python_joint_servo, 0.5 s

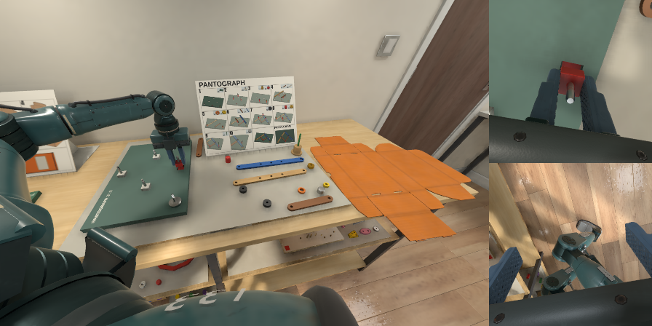R joints 86 109 -74 131 -81 98 -100, 248 -431 112, 0 0 -100, -84 -55 0, 110. L joints 106 74 -109 93 94 -86 54, 443 443 58, 0 0 -100, 58 -82 0, 23. Torso joints 306. Base. Camera 108 34 426, 72 31 -63, 40 -92 0
right.servo_j([1.506, 1.906, -1.292, 2.290, -1.408, 1.718, -1.751])
right.gripper.move(0.110)
left.servo_j([1.852, 1.283, -1.902, 1.628, 1.646, -1.509, 0.945])
left.gripper.move(0.023)
torso.move(0.306)
base.move(0.000, 0.000, 0.000)

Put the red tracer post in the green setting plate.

left.servo_j([1.830, 1.282, -1.907, 1.628, 1.639, -1.484, 0.945])
left.gripper.move(0.013)
